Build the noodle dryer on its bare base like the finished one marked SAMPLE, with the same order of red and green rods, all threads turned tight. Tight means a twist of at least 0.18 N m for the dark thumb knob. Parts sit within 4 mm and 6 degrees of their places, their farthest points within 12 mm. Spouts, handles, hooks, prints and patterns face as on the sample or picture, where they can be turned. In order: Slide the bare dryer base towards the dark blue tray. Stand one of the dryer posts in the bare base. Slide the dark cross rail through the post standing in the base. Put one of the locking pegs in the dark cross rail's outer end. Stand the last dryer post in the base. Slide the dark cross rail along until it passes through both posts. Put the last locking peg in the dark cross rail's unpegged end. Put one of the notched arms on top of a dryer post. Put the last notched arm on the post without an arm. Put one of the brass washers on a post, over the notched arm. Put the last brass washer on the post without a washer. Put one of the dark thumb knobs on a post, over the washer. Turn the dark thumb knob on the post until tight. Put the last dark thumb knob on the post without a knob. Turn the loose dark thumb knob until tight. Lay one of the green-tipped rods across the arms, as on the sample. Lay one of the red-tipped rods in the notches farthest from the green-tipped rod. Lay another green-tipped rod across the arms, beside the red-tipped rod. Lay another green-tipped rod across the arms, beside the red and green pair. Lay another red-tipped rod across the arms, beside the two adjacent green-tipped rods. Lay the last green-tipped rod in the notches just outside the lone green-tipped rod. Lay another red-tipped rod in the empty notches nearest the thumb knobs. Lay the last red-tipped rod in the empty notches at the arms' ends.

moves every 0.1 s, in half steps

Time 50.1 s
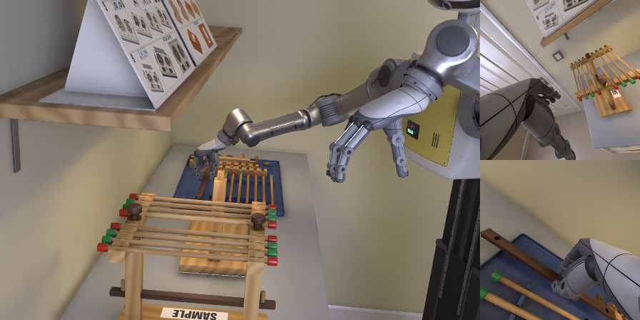C518 R480672716500600500400500508005t516536634i517565635m507548568r489547560e590611740 L557575471500600500597500526103t509510633i525388635m506387635r489387631e656566450

R521480394t501511497
R522480395t501511497e484524478
R524482396500498500500t501511497i501490497
R524482393t501511497
R522482395498498499500t501511497
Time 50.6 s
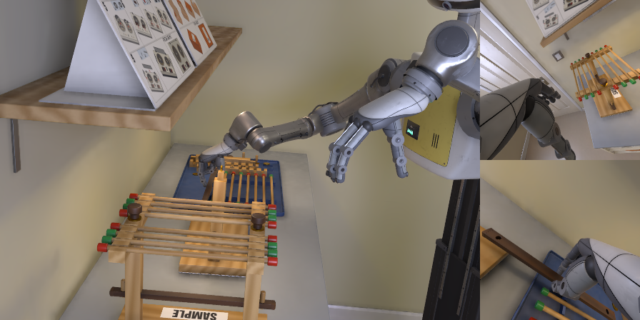C518 R486668688500600501400500507005t516536634i517565635m507548568r489547560e587619733 L557575471500600500597500526103t509510633i525388635m506387635r489387631e655566450

R522480395t501511497i502489497
R524480396t501511497
R524480396500498500500t501510497
R522482395t501510497e460526446
R521482397t500510497
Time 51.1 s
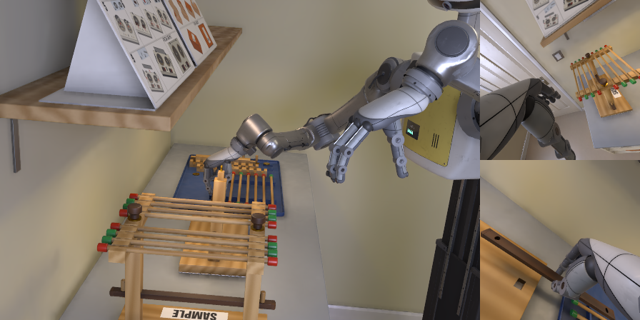C518 R491663660500600501400500506005t516536634i517565636m507548568r489547560e579627721 L557575471500600500597500526103t509510633i525388635m506387635r489387631e655566450

R520482401t500511497
R519484413498498499500t500511497
R517488426t500511497
R510496445500498500500t500511497
R504502464t500511497
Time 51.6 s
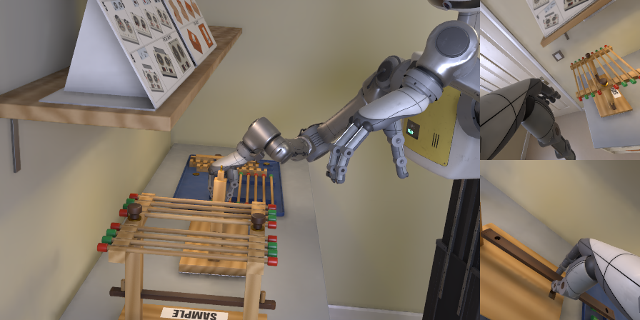C518 R496660638500600501400500505005t516536634i517565636m507548568r489547560e571633707 L557575471500600500597500526103t509510633i525388635m506387635r489387631e656566450

R500502483t500511497
Rt500511497
Rt500511497
Rt501511497
R503498502t501511497
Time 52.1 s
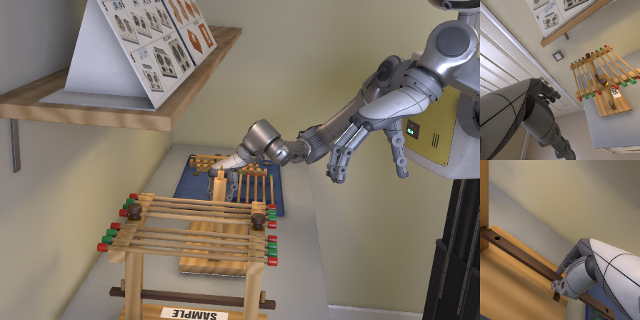C518 R495660636500600501400500505005t516536634i517565636m507548568r489547560e570634705 L557575471500600500597500526103t509510633i525388635m506387635r489387631e656566450

Rt501511497
Rt501511497
Rt501511496
Rt501511496
Rt501510497
Rt500510497
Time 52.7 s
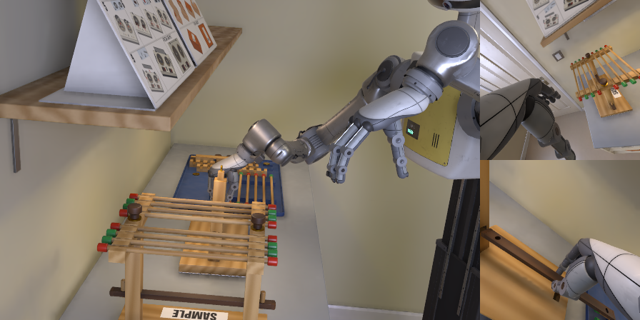C518 R496660635500600500400500505004t516536634i517565636m507548568r489547560e570634705 L557575471500600500597500526103t509510633i525388635m506387635r489387631e656566450

Rt500510497
Rt501511497
R501500506t501511497
Rt501510497
Rt501510497
R502498501t501511497
Rt501511497
R503498500t501511497
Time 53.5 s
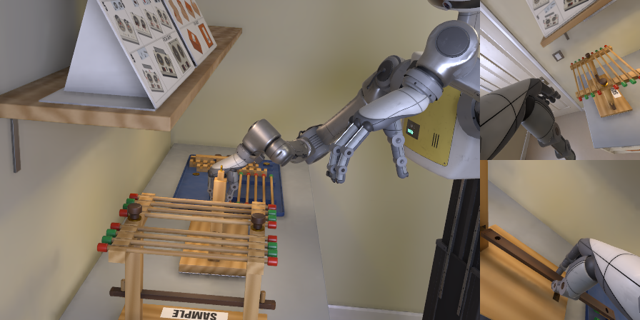C518 R495660636500600500400500505004t516536634i517565636m507548568r489547560e571634705 L557575471500600500597500526103t509510633i525388635m506387635r489387631e656566450

R504496498t501510497
R504494495499500502500t501510497
R502496494t501511497
R502498491t501511497
R502498491t501511497e488498493
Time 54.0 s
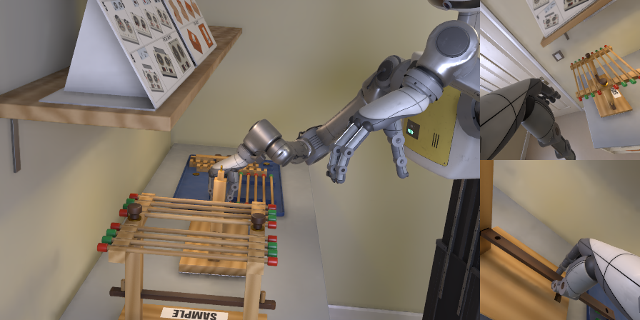C518 R496660634499600500400499505004t516536634i517565636m507548568r489547560e570634704 L557575471500600500597500526103t509510633i525388635m506387635r489387631e656566450

R500498493t501511497e489496495
R500498493t501511497
Rt501511497
R503500500t501511497
Rt501511497
Rt501511497
